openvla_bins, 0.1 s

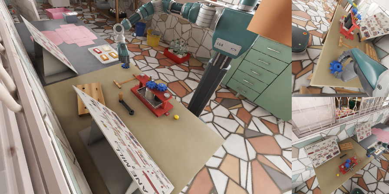R -150 -246 1019, -11 70 71, 39 68 -62, 34, tips 15 22 124, 24 72 125, 6 71 125, -10 40 66, -22 39 60. Base. Camera 592, 11 -70 -71

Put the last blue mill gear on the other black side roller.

128 128 128 128 128 128 71 128 129 128 128 127 128 128 127 128 128 128 128 128 128 128 128 128 128
